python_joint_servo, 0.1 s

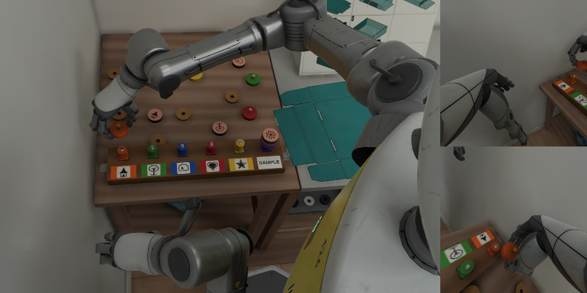R joints 43 53 -57 106 65 -49 -3, 626 -175 883, 1 0 -100, 52 86 0, 39, tips 14 22 134, 25 76 136, 6 77 135, -11 47 60. L joints 2 7 -57 134 -34 -105 80, 410 46 926, 19 -29 -94, -86 -51 -2, 104, tips 9 10 133, 25 -112 135, 6 -113 135, -11 -113 131. Torso joints 791. Base. Camera 202 209 1718, 19 -48 -86, -88 -47 7
right.servo_j([0.747, 0.919, -0.989, 1.853, 1.139, -0.857, -0.054])
right.gripper.move(0.039)
right.move_thumb(0.014, 0.022, 0.134)
right.move_index(0.025, 0.076, 0.136)
right.move_middle(0.006, 0.077, 0.135)
right.move_ring(-0.011, 0.047, 0.060)
left.servo_j([0.030, 0.122, -0.987, 2.333, -0.588, -1.831, 1.389])
left.gripper.move(0.104)
left.move_thumb(0.009, 0.010, 0.133)
left.move_index(0.025, -0.112, 0.135)
left.move_middle(0.006, -0.113, 0.135)
left.move_ring(-0.011, -0.113, 0.131)
torso.move(0.791)
base.move(0.000, 0.000, 0.000)

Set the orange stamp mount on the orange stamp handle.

right.servo_j([0.792, 0.914, -1.014, 1.867, 1.274, -0.880, -0.222])
right.gripper.move(0.024)
right.move_thumb(0.014, 0.036, 0.131)
right.move_index(0.025, 0.069, 0.134)
right.move_middle(0.006, 0.071, 0.134)
